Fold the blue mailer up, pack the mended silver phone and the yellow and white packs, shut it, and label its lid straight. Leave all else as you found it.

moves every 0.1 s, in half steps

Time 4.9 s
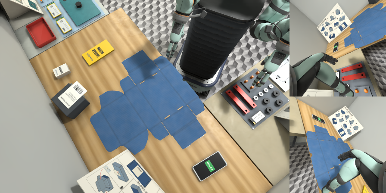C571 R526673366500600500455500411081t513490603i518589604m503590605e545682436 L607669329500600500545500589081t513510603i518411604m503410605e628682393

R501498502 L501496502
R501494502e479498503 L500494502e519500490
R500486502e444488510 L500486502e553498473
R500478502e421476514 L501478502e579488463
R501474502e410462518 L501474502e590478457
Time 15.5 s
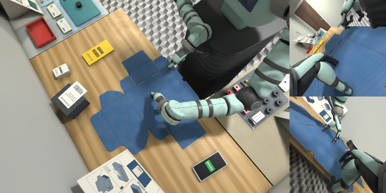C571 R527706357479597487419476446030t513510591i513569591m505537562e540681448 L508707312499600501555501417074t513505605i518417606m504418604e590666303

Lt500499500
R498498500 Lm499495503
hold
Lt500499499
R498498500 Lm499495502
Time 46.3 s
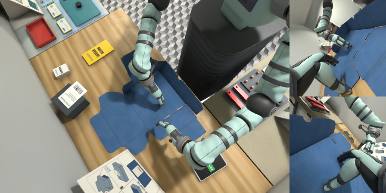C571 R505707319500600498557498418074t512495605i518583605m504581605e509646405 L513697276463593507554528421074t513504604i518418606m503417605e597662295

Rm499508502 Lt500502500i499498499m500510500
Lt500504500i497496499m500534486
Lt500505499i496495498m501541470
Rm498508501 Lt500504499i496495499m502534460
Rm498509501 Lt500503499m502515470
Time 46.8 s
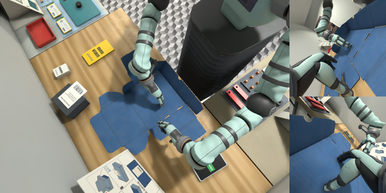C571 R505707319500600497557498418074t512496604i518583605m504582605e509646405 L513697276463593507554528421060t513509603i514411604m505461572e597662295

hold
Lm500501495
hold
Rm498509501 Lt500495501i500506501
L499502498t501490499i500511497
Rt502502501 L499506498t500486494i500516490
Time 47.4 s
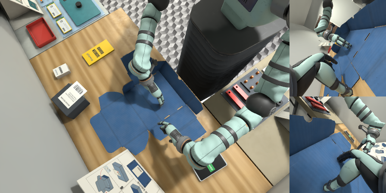C571 R505707319500600497557498418074t512496604i518583605m504582605e508646405 L513698276463593507554528421049t513504604i513420604m505464563e597662295

Rm498510500 L499506498t500486488i500514487
L499506498t500488491i500507494
L500508498t500490498i501507499m500500498
Rt503502501m497511500 L500508500t500500498i500501498m500500499
L498508500t500498499i500502499
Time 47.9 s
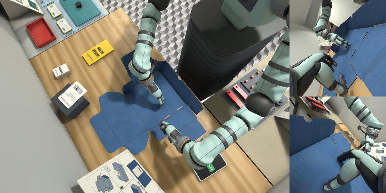C571 R505707319500600498557498418074t512496605i518583605m504582605e509646405 L513700276463593507554528421029t513490595i513433593m505463562e597662295

L499508498t501491497i501509497m500500498
L499506498t500502498i500499498m500500501
Rt503501500 L499508498t500503498
Rm498511500 L499508498t499505498
Rm498512500 L499506498i499497500
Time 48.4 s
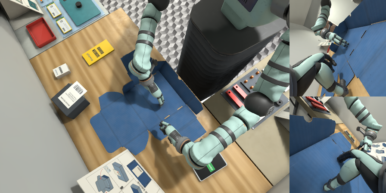C571 R505707319500600498557498418074t512496605i518583605m503582605e509646405 L513702276464593507554528421029t513490591i513432591m505464562e596663296

L499506498
L500508498
L500508498
L498508500
Rt503500500 L498504500
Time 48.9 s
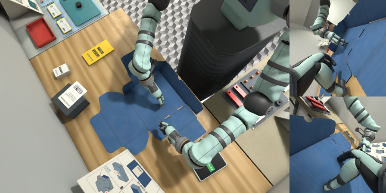C571 R505707319500600498557499418074t512496605i518583605m504582605e509646405 L513704276463593507554528421030t513490591i513431591m505464562e596663296

Rm497513500
Rt504500500
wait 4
L499502496
hold
Rm497514500
Rt504499500
hold
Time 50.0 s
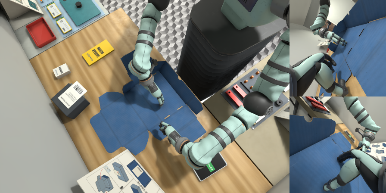C571 R505707319500600498558498418074t512496605i518583605m503583605e509646405 L513705276463593507554528421030t513490591i513431591m505464563e595663296

L500506500499498498500
L498520501495494495500
L495528503493492494500
L492522506495494497500
L492510508
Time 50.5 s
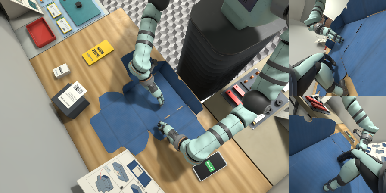C571 R505707319500600498557498418074t512496604i518583605m503583605e509646405 L512709277466594502559523422030t512490591i513431591m505464563e596664298

L491504510
L491502510505500503500
L495496505518500512500t501500500
L497492503526500520500
Rt505499500 L498488501530500521500
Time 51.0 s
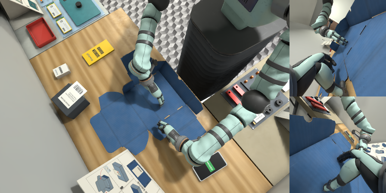C571 R505707319500600497557498418075t513495604i518583605m503583605e508646405 L511707279457589513556538426032t512493591i513431591m505464563e595665299

Rm498514499 L498486501532502522500t502497499
Rm498515499 L498484500531500524500t502496499
L496482501528500521500t502495498
Rt504500500 L495480505523500516500t502494498
L492478508516500512500
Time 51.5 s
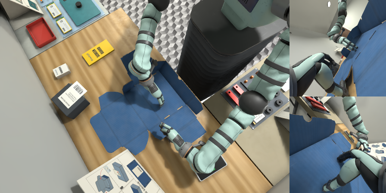C571 R505707319500600497557498418076t513495604i518583605m504583605e508646405 L512702278443575533547563438031t512491591i513431591m505464563e591662298

L491480512509500506500
L488480516t503496499
L485478521
Rt504501500 L480476524500496500500
Rt504501501 L477480528495492495500
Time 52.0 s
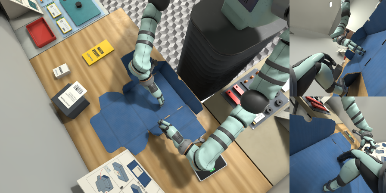C571 R505707319500600498557498418075t513495604i518583605m503584605e508646405 L509695281442575532548563439026t512486590i513431591m505464563e594665299

L474484531490490489500t503501500
L473488535486488489500t503502501
L471490536487484487500t503504501
Rt504500500 L469496536485482486500t503505501
Rt503499500m499511500 L469502534485482484500t503505501
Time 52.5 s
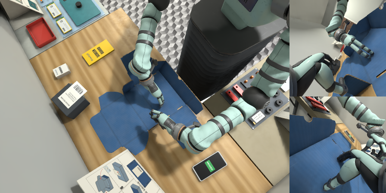C571 R505707320500600498557499418075t512497605i518583605m503585605e509646405 L502691289450586512564546438026t513486590i513431591m505464563e598669304

Rt501503501i500497501m500501501 L469510534485482484500t502506501
Rt501507501i500494501m501497500 L469518534485482484500t502506501
Rt501512501i500491501m501495500 L472526530486482482500t501507501
Rt501515502i500491501m501494501 L473522529489484485500
Rt500514502i500493501m500495501 L478520526494486492500t499502500
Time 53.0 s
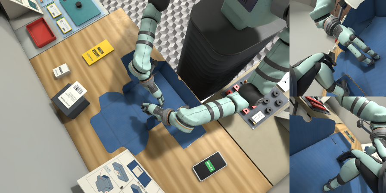C571 R505707319500600498557499418074t513495605i518580606m503584604e509646405 L495697297463593494579528445033t515493591i513431591m505464563e596671308

Rt500511501i499496501m500496501 L483520521499488498500t499500500
Rt500508501i500497501m500497501 L486522515500490500500
Rt500507501i500498501 L489524512500492500500t499498499
Rt501506501m501498501 L491524510
Ri500499500 L492522508t499498499e494506517
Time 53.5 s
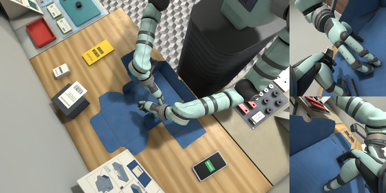C571 R505707319500600498557499418074t512495605i518580606m503584605e509646404 L492703301464593492582528451031t513491591i513431591m505464563e594674313

Ri500498500 L494518507t499498499
Rt500507501m500497501 L497512503
Rt500506501
Rt500505501i500499500m500498501 L501492494500502500500
Rt500504501 L510466484500504500500
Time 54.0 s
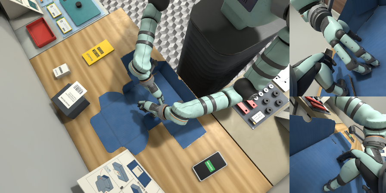C571 R505707319500600498557499418074t512495604i518580606m503584604e509646404 L492703301464593492582528450029t512489590i513431591m505464563e593674315

Rt500503501i500501500 L519448472501508502500
L527450463506516508500t500501500
Rt500502500m500499501 L529462462509520512500
Rt500503501 L526476467511518513500
Rt500506501i500499500m500498501 L521486472511514513500
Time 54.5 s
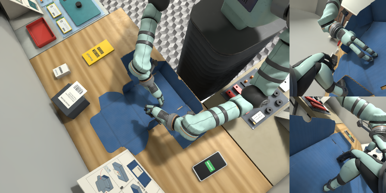C571 R505707319500600498557498418074t512495605i518580606m503584605e509646405 L499693293455589504571538441030t512490591i513431591m505464563e598671306

L518490475511514513500
Rt500507501i500498500m500497501 L515492479512512511500
hold
Rt501506501 L501498496
Rt500505501i500499500m500498501
Rt500504501i500501500
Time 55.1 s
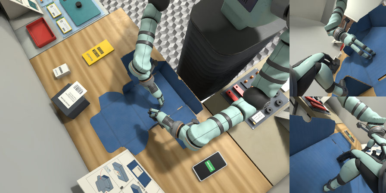C571 R505707319500600498557499418074t512495605i518580606m503584604e509646405 L502691289450586512565546439030t512490591i513431591m505464563e599669304

Rm500499501 L502494499498502500500
Rt500503500 L518472494495514497500
L538458495496522493500
Rt500502500i500501500 L566472515505518497500e546500488
L588492537514512503500
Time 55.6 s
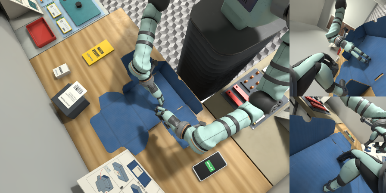C571 R505707319500600498557498418075t513495604i518580606m503584604e509646404 L511685290453587516558544432030t512490591i513431591m505464563e605668300

Ri500502500 L596502545517510506500
L598504548517512506500
L598504548517512506500
L598504546519510507500
L598504548519510507500e585508542
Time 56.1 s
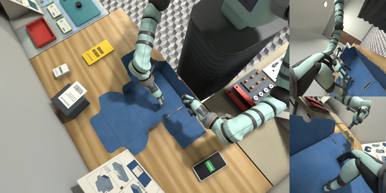C571 R505707319500600498557498418075t512495604i518581606m503584604e509646404 L537686304450580532549557434030t512490591i513431591m505464563e630673308

L593510549517510506500e577506547
L577534549512508503500e563506554
L554556543508506500500
L514556518
L483544492
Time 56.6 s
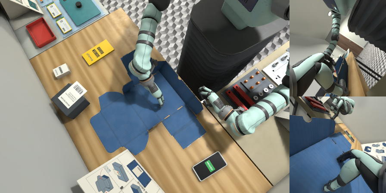C571 R505707319500600498557499418075t512495604i517581606m502584604e509646404 L554695315449575542544564437030t512490591i513431591m505464563e643675320

L474522478
L472502471
L459482464
L446472461
L431480463
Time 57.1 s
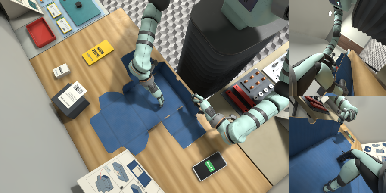C571 R505707319500600498557498418075t512495604i518581606m503584604e509646405 L544695307450575542544564437030t513490591i513431591m505464563e633674312

L424492472500498500500
L428498491500494500500
L438500512498490500500
L446498528498486501500
L458496539498484501500e485524546
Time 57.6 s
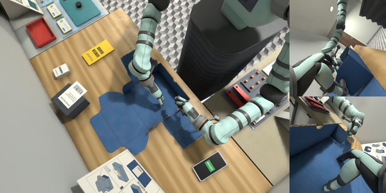C571 R505707319500600498557498418075t512495604i518580606m503584604e509646405 L527695306447575539547564440030t513490591i513431591m505464563e619676311

L479490553500482500500
L502484560500482500500
L516488561500486500500
L524496557502488500500t501500500
L519506543
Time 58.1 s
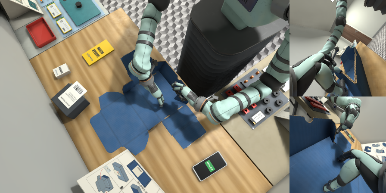C571 R505707319500600498557498418075t512495604i518581606m503584604e509646404 L527692322442576531556564447030t512490591i513431591m505464563e626681327

L512510527
L505508514
L500498498500502500500
L494480474500504500500
L494466454500508500500
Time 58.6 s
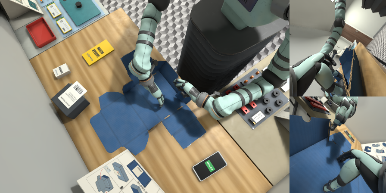C571 R505707319500600498557499418075t512495604i517581606m503584604e509646404 L528692323442575531555564447030t513490591i513431591m505464563e628681328

L510460449500514500500
L525454455500516500500e506478440
L535446471500514500500e517478453
L538446488502510499500
L523468497502506499500
